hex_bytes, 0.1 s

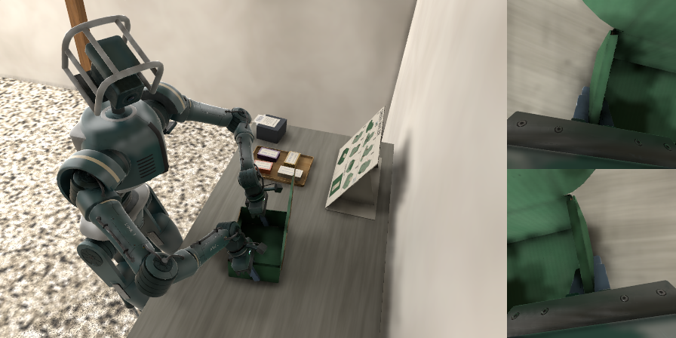R 34 1113 862, 43 90 -6, -14 1 -99, 9. L 71 1110 1104, 32 95 -4, -15 1 -99, 9. Base. Camera 1136, 1 62 79, 100 -2 0

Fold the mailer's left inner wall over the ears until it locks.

800800800800800800FFF7F77FE8007FF809807FFF800800800
